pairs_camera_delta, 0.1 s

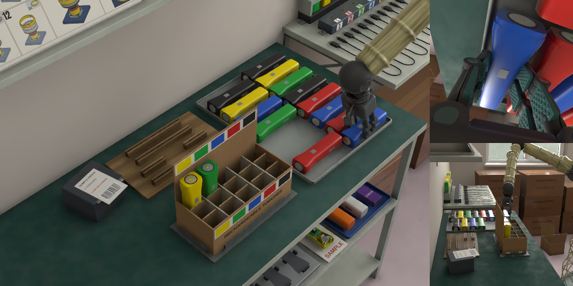R 423 -52 1887, 26 52 82, -69 -49 53, 39. Base. Camera 2108, -1 -72 -69

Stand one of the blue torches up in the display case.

position x=-1 y=-13 z=-13 rotation rx=+0.1 ry=-0.1 rz=+0.0 grip=-6 | base forward=+0 left=+0 turn_left=+0.0
